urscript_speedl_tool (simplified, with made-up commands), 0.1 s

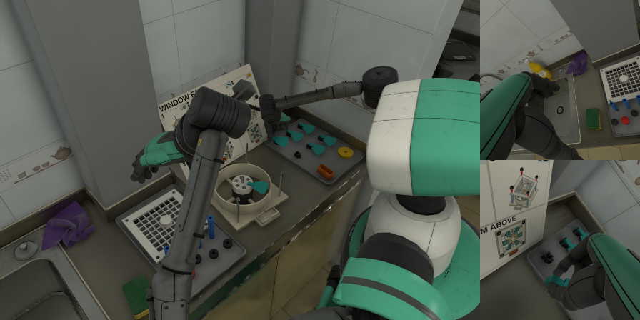R 122 851 1032, 1 100 -2, 43 1 90, 2, tips 15 34 124, 16 57 126, 7 45 63, -10 43 56, -22 42 51. L -108 472 446, 0 100 0, 87 0 -49, 96, tips 15 12 123, 21 -106 124, 4 -106 125, -13 -107 122, -28 -104 102. Base. Camera 1719, 0 69 73, 100 -1 0

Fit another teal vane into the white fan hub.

right: speedl(in_tool([0.011, -0.137, -0.046, -0.02, -0.04, -0.66]), a=5)
right: rq_move(255)
right: set_thumb([0.000, 0.000, 0.000])
right: set_index([0.000, 0.000, 0.000])
right: set_middle([0.000, 0.000, 0.000])
right: set_ring([0.000, 0.000, 0.000])
right: set_little([0.000, 0.000, 0.000])
left: speedl(in_tool([0.000, 0.000, 0.000, 0.00, 0.00, 0.00]), a=5)
left: rq_move(0)
left: set_thumb([0.000, 0.000, 0.000])
left: set_index([0.000, 0.000, 0.000])
left: set_middle([0.000, 0.000, 0.000])
left: set_ring([0.000, 0.000, 0.000])
left: set_little([0.000, 0.000, 0.000])
set_base([0.000, 0.000, 0.00])
